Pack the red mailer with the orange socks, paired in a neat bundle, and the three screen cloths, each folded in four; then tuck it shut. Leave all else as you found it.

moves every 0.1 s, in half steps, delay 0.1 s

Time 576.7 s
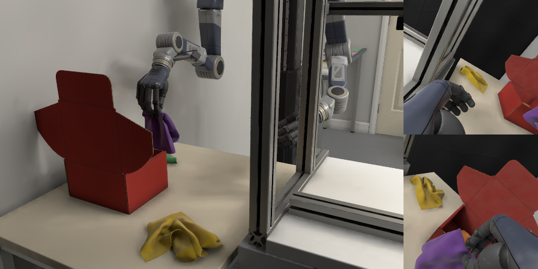C520 R464587541494598483466482407000t516540623i521555625m504554625r487550622l472551609e506572638 L552601533408538508509500600050t515486624i521421625m504421625r487420622l472419610e624559625

R478498506
R489498504
hold
hold
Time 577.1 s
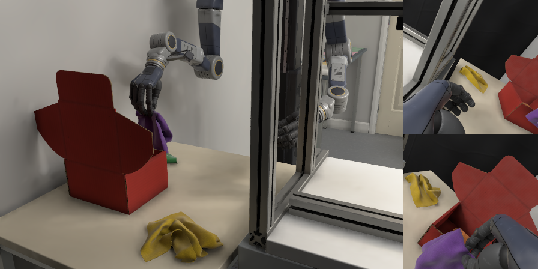C520 R460587542494598483466482408000t516540623i521555625m504554625r487550622l472551609e505571637 L552601533408538508509500600050t515486624i521421625m504421625r487420622l472419610e624559625

R501498502
hold
hold
hold
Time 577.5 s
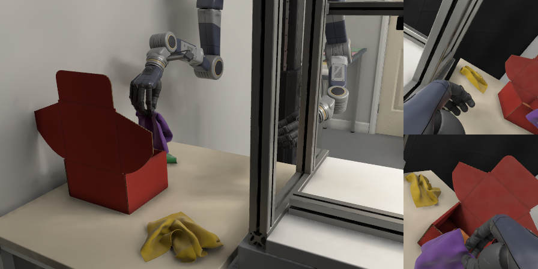C520 R460587542494598483466482408000t516540623i521555625m504554625r487550622l472551609e505571637 L552601533408538508509500600050t515486624i521421625m504421625r487420622l472419610e624559625

hold
hold
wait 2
R492504491498502501500
R482506480497502502500
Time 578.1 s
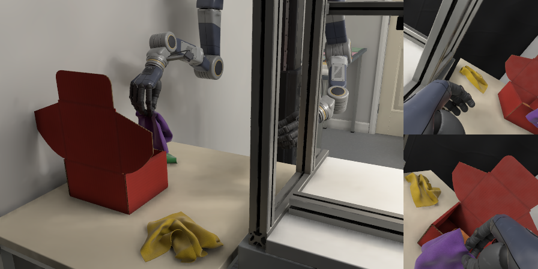C520 R460587542494598483466482408000t516540623i521555625m504554625r487550622l472551609e505571637 L552601533408538508509500600050t515486624i521421625m504421625r487420622l472419610e624559625

R480508477496502500500
R478508478496502500500
R478506478495502503500
R480506477495502503500
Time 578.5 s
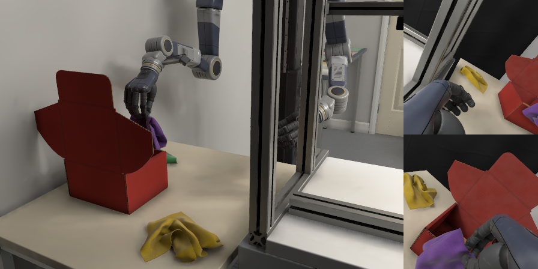C520 R456589537493598481465480409000t516540623i521555625m504554625r487550622l472551609e503571633 L552601533408538508509500600050t515486624i521421625m504421625r487420622l472419610e624559625

R480508477495504503500
R480508477
R484510479497502502500
R485514481496502500500
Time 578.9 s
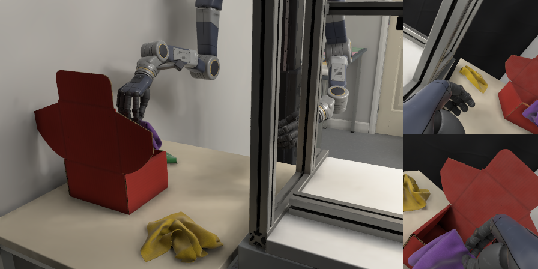C520 R451590531491597478464477410000t516540623i521555625m504554625r487550622l472551609e501570630 L552601533408538508509500600050t515486624i521421625m504421625r487420622l472419610e624559625

R487516482496502500500
R487514482495500503500
R488514479
R486516480497502502500
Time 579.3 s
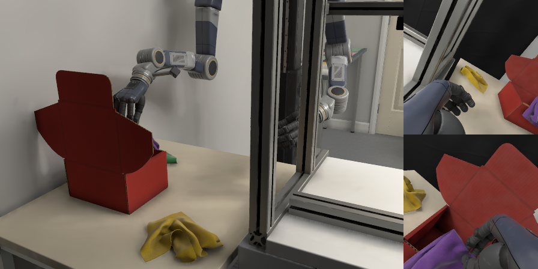C520 R448594527490596475463474411000t516540623i521555625m504554625r487550622l472551609e500570628 L552601533408538508509500600050t515486624i521421625m504421625r487420622l472419610e624559625

R487516482497502502500
R487516482497502502500
R490516483497502502500
R492516486497500502500
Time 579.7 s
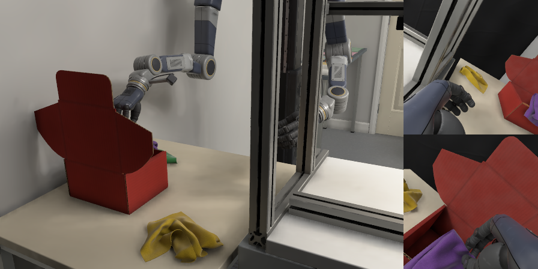C520 R445598522489596474462471412000t516540623i521555625m504554625r487550622l472551609e498569625 L552601533408538508509500600050t515486624i521421625m504421625r487420622l472419610e624559625

R492516486497500502500
R490516487497502502500
R493518488
R493518488497500502500
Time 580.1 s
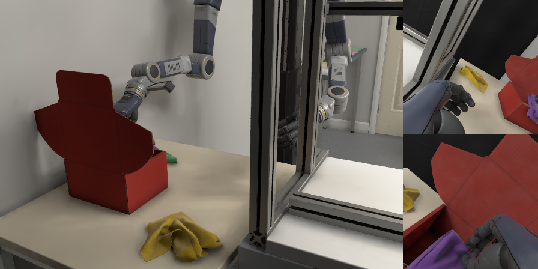C520 R442602518488595472462469413000t516540623i521555625m504554625r487550622l472551609e497568623 L552601533408538508509500600050t515486624i521421625m504421625r487420622l472419610e624559625

R492516486497500502500
R490516487497502502500
R490516487
R492516486
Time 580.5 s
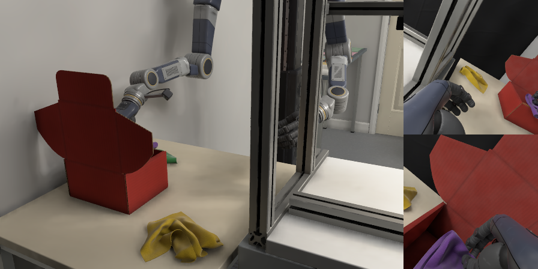C520 R440606515486594470462467414000t516540623i521555625m504554625r487550622l472551609e495567620 L552601533408538508509500600050t515486624i521421625m504421625r487420622l472419610e624559625

R492516486496500500500
R493514488494500501500
R493514488495500503500
R492514486495500503500
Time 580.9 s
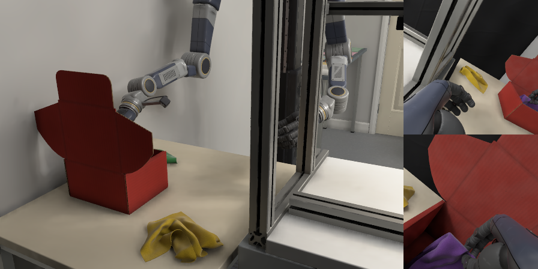C520 R439610511486593467462465415000t516540623i521555625m504554625r487550622l472551609e493566618 L552601533408538508509500600050t515486624i521421625m504421625r487420622l472419610e624559625

R492514486
R490512487497500502500
R493514488495500503500
R493514488495500503500
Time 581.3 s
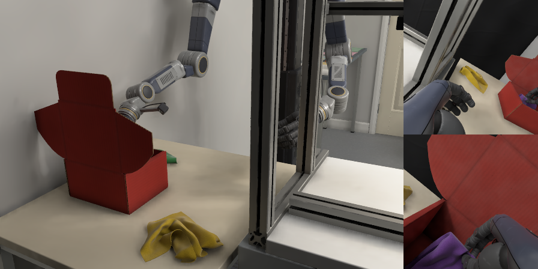C520 R437613508485592465463462416000t516540623i521555625m504554625r487550622l472551609e491564615 L552601533408538508509500600050t515486624i521421625m504421625r487420622l472419610e624559625

R493512488
R490510487498500501500
R492510486497500499500
R494510485
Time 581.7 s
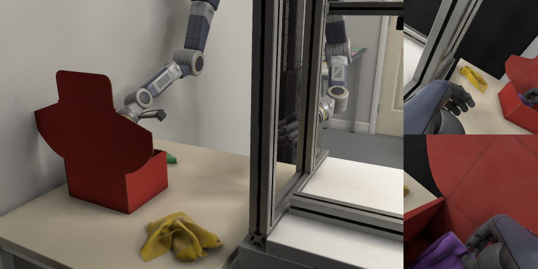C520 R435616504483591463463459417000t516540623i521555625m504554625r487550622l472551609e487562613 L552601533408538508509500600050t515486624i521421625m504421625r487420622l472419610e624559625

R496510484498500501500
R491508489
R491504496
hold
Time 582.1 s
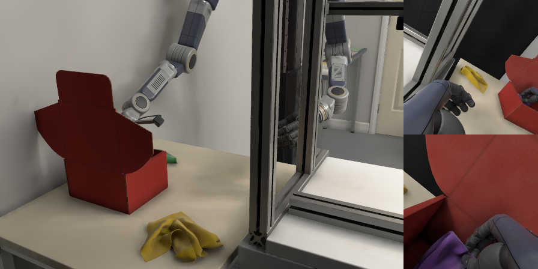C520 R433619501483591462463458417000t516540623i521555625m504554625r487550622l472551609e480558609 L552601533408538508509500600050t515486624i521421625m504421625r487420622l472419610e624559625

hold
hold
hold
R504500503
R505502504502500499500t500503499i499497499m500501500r500503500l500503501
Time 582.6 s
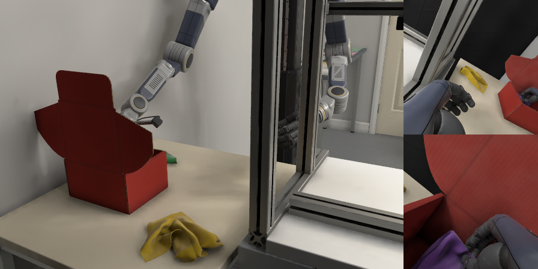C520 R432619501483591461463458417000t516540623i521555625m504554625r487550622l472551609e479557609 L552601533408538508509500600050t515486624i521421625m504421625r487420622l472419610e624559625

R504502507503502498500t500498500i500502499m500504500r500508500l500507501
R506502506505500497500t499494502i500505500m500506501r500511500l500509500
R504502507t500491502i500508500m500508501l500511500
R502498508503500501500i500506500m500505500r500506500l500506500
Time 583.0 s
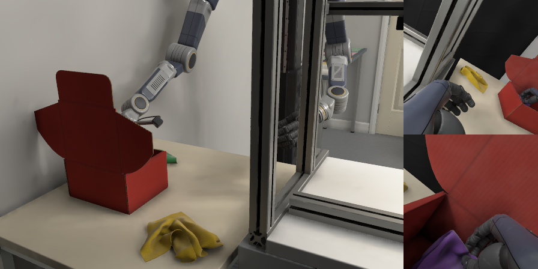C520 R433620502485592464462461416004t515538623i521557625m504557625r487557621l472558610e481558609 L552601533408538508509500600050t515486624i521421625m504421625r487420622l472419610e624559625

R502498508t500494500i500505500m500505500r500506500l500507500
R503498505t500497500i500502500m500502500r500504500l500503500
R503498505502500499500t500495499i500504500m500505500r500505500l500505500
R505496504t500497500m500503500
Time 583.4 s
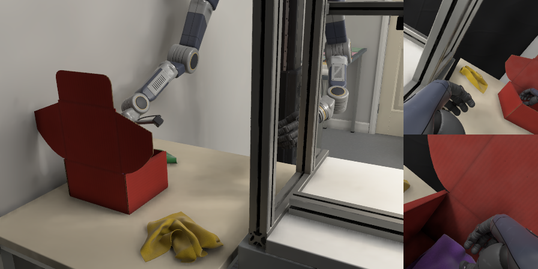C520 R433620503484592465462462416019t515530625i521564625m504564625r487565621l472567609e483559609 L552601533408538508509500600050t515486624i521421625m504421625r487420622l472419610e624559625

R506486503503500498500t500496500i500504500m500504500r500503500l500504500
R505478504505502497500t500497500i500503500m500503500r500503500l500503500
R503474505505502497500
R503474505505502497500t500497500i500502500m500502500r500502500l500502500
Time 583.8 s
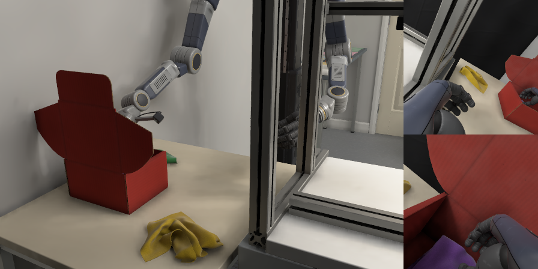C520 R434618503486593468461465415027t515526624i521568625m504568625r487568621l472571610e486560609 L552601533408538508509500600050t515486624i521421625m504421625r487420622l472419610e624559625

R503474505505502497500t500498500
R504472507506502499500t500498500i500502500m500502500r500502500l500502500
R507466512508502498500
R508460518510502494500t500498500i500502500m500502500r500502500l500502500
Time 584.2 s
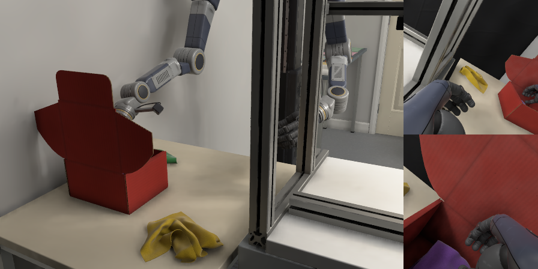C520 R435612504487595472459469414032t515523624i521570625m504570625r487571622l472573610e488561609 L552601533408538508509500600050t515486624i521421625m504421625r487420622l472419610e624559625

R510454522512502493500
R513454523512502493500t500498500i500502500m500502500r500502500l500502500
R513456523513502495500
R510456522513502495500t500498500i500502500m500502500r500502500l500502500
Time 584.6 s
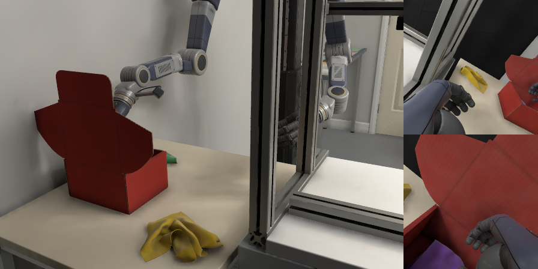C520 R437603509491598480457478413036t515522624i521572625m504573625r487573622l472575610e490562610 L552601533408538508509500600050t515486624i521421625m504421625r487420622l472419610e624559625

R510456522512502493500
R511458519512502493500
R508474514
R503490505
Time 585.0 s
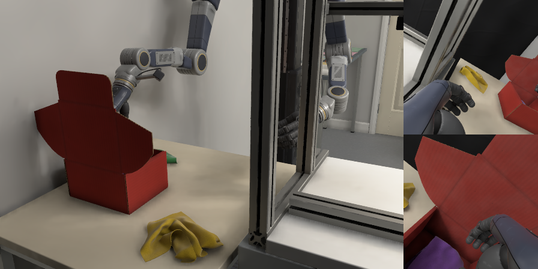C520 R439594514495599489454488412039t515520624i521574625m504574625r487575622l472577610e490561609 L552601533408538508509500600050t515486624i521421625m504421625r487420622l472419610e624559625

hold
hold
R514496524502496499500t500499500r500501500l501501500
R528494546503490498500t500498500i500501500m500501500
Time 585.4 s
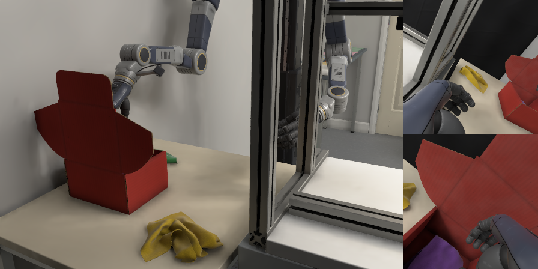C520 R440593514495599490454489412039t515520624i521574625m504574625r487575622l472577610e490561609 L552601533408538508509500600050t515486624i521421625m504421625r487420622l472419610e624559625

R536494556505488497500r500501500l500501500
R536492556505490497500i500502500m500502500r500501500l500501500
R535492554503490498500
R534494552503490498500t500499500r500502500l500502500
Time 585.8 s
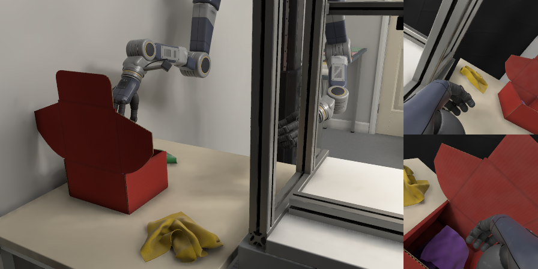C520 R446592525497600493461492408042t515518624i521575625m504576625r487576622l472578610e494565617 L552601533408538508509500600050t515486624i521421625m504421625r487420622l472419610e624559625

R534494552505490497500r500501500
R534496552505488497500t500498500i500501500m500501500r500501500
R531510551503488498500
R530524550504486500500r500501500
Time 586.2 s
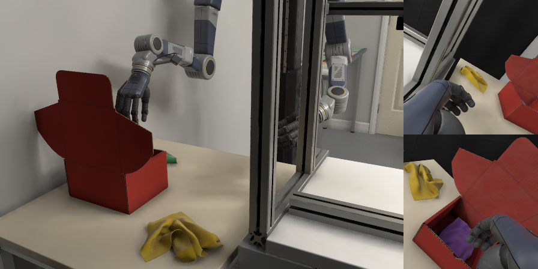C520 R454591536499600496468496405044t514517624i521577625m504577625r487577622l472580610e498569625 L552601533408538508509500600050t515486624i521421625m504421625r487420622l472419610e624559625

R530532550503486501500
R527532549502486499500i500501500m500501500r500501500l500501500
R527532549502486499500
R527532549502486499500t501499500r500501500
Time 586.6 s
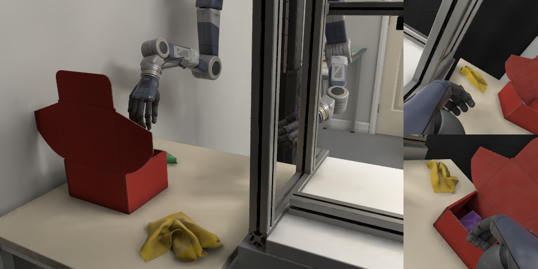C520 R460597547499600498478497402046t514516624i521577625m504578625r487578622l472580610e504571635 L552601533408538508509500600050t515486624i521421625m504421625r487420622l472419610e624559625

R527532549502486499500
R527532549502488499500i500501500m500501500l500501500
R529530548502488499500t500499500
R530532550502486499500r500501500
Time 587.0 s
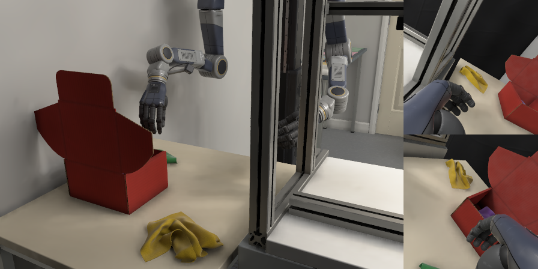C520 R466604557500600499488499401048t515516624i521578625m504578625r487579622l472581610e510572644 L552601533408538508509500600050t515486624i521421625m504421625r487420622l472419610e624559625

R528532551502486499500t500499500
R526530545502488499500
R516518528500492500500
R506504510
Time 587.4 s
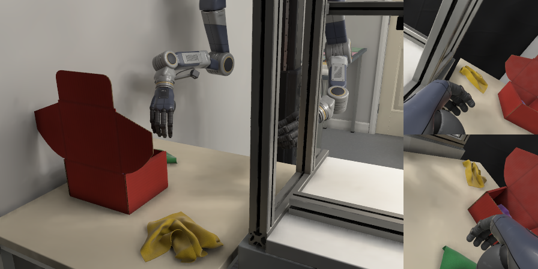C520 R472611568500600500498500400049t515515624i521579625m504579625r487579621l472581610e517571653 L552601533408538508509500600050t515486624i521421625m504421625r487420622l472419610e624559625

hold
hold
R492494511502506499500 L491500505496508493500t500499500
R486486524502514499500t500502500i500499500r500499500 L483500510491516484500t500498500i500501500r500501500l500501500
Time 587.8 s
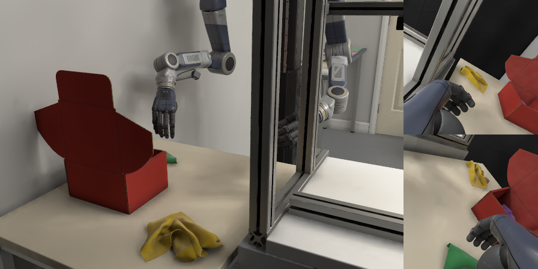C520 R472612569500600499500499400049t515515624i521579625m504579625r487580621l472581610e518570654 L552601533408538508509500600050t515486624i521421625m504421625r487420622l472419610e624559625

R482484529500518500500t500501500m500499500l500499500 L477500513487518482500m500501500e521502481
R482484529500518500500 L477500513487518482500e520502479
R483482528500518500500t500505500i500498500m500498500r500499500 L477500513489518481500t501495500i499502500m500502500r500501500e514504480
R483484528500516500500t500501500i499500500m501500500r500499500l500499500 L478500510489518481500t500499500i499500500m501500500r500502500l500501500
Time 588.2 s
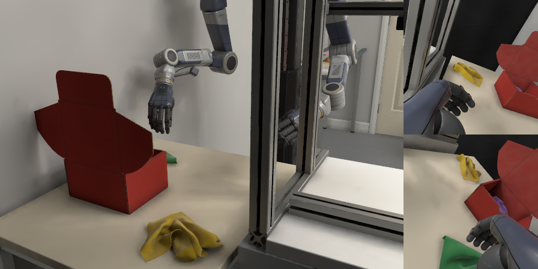C520 R469609574501600500488500401048t515516624i521578625m504578625r487579622l472580610e520570655 L547602535415550516522506597047t515484624i521422625m504422625r487421622l472420610e627559621

R481484527500516500500t500505500i500498500m500499500 L477500513489518481500t500495500i500503500m500501500
R481484527501518502500t500499500i500499500r500499500l500499500 L477500513489518481500t500501500i501500500l500501500
R483484528501518502500m500498500r500499500 L477500513489518481500i500501500m500502500
R483484528500516500500t500499500m500499500r500498500l500499500 L477500513489520481500t500501500m501500500r500501500l500501500
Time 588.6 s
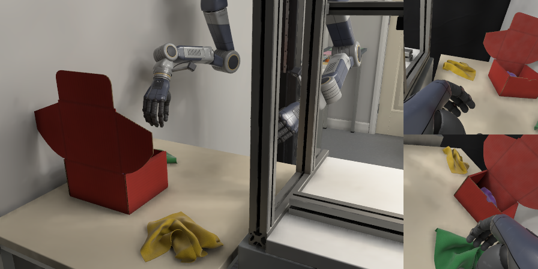C520 R464605579500600500475500403043t515519624i521576625m504577625r487578622l472580610e523569657 L543602538426563522536509593042t515481624i521424625m504423625r487423622l472420610e629561617

R482484526500516500500m500499500 L476500514489520481500m500501500
R482484526500518500500l500498500 L476502514487518482500r500501500l500502500
R482484526500518500500t500505500i500497500m500499500 L476502514487518482500t500495500i500502500m500502500
R482482529500516500500t500501500i500498500m500498500r500499500 L478502515488518479500t500499500m500502500r500501500
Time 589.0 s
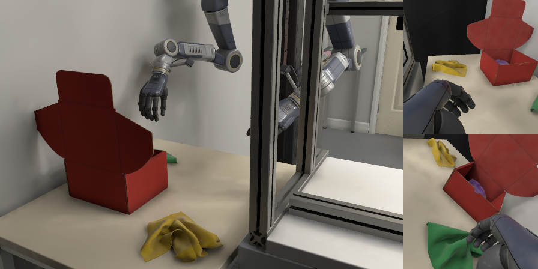C520 R461602585500600500462500407043t515518624i521576625m504576625r487576622l472578610e525569658 L538603540439575526550511586043t515482624i521424625m504424625r487424622l472422610e627563612

R482484529500516500500t500504500i500498500 L477500513488518479500t500496500i500502500
R484486525500516500500t500499500 L474502515487518482500t500501500m500501500r500502500l501501500
R490490515500510500500 L464506518486518487500
R497496506i500501500 L452512520483516494500t500501500l500501500
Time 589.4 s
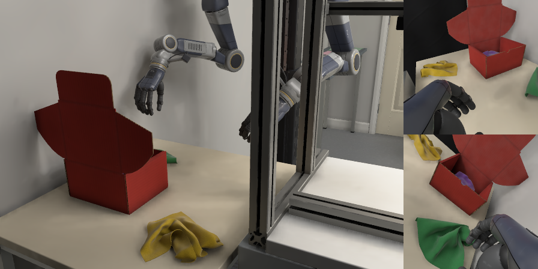C520 R457598591500600500451500413038t515521624i521574625m504574625r487575622l472577610e526568658 L533604543455585526563509577038t515479624i521426625m504426625r487425622l472423610e624566608

L446516521482516496500m500501500
L447514523483516498500m499500500r500501500l500501500
L447514523483516498500t500495500i500502500m500501500
L447514523482516496500t501500500i501500500m501500500l500501500
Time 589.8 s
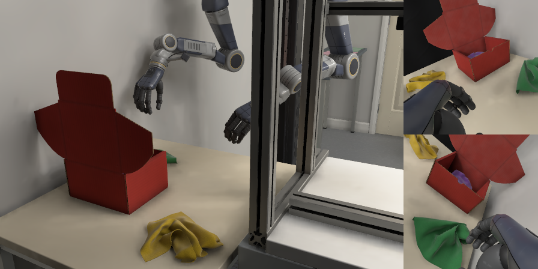C520 R456598591500600500450500413040t515520624i521575625m504574625r487575622l472577610e527568658 L522608547461590520572516567038t515480624i521426625m504426625r487426622l472424610e621568604

L444514522482514496500t500496500i500502500m500502500
L445514524482514496500t499500500i501500500m499500500r500501500l500501500
L447514523480516497500t499500500i500501500m500501500
L448514522480516497500t500501500l500501500
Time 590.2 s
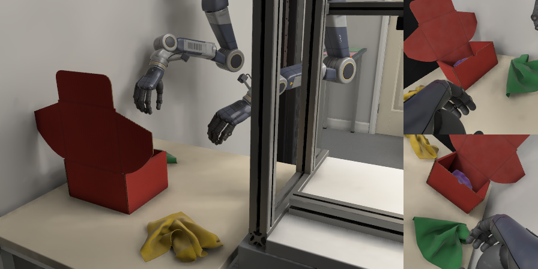C520 R456598591500600500450500413040t515520624i521575625m504574625r487575622l472577610e527568658 L510611551466593512580522556034t515477624i521428625m504427625r487427622l472425610e616570599

L448516522483516498500m500501500
L447514523483516498500m500499500r500501500l500501500
L447514523482516496500t501495500i500502500m500501500
L447514523482516496500t500499500m500502500r500501500l500501500
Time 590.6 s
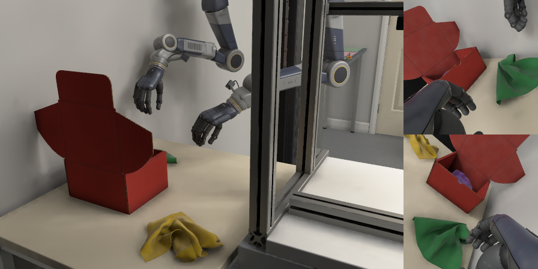C520 R456598591500600500450500413040t515520624i521575625m504574625r487575622l472577610e527568658 L498615556469595503587527542035t515478624i521428625m504428625r487428622l472426610e609571594

L447514523482514496500t500496500m500502500
L450516521483514498500t500502500
L460522518489510501500
L468526513496502505500t500502500
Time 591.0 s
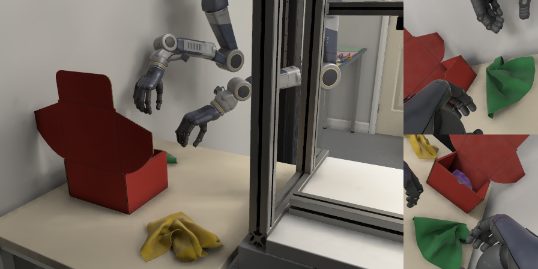C520 R456598591500600500450500413040t515520624i521575625m504574625r487575622l472577610e527568658 L486618560472596493592529528030t515475624i521430625m504429625r487429622l472427610e600572589

L473528513498500505500
L475528512498500505500
L474528510498500505500
L475528509498500505500
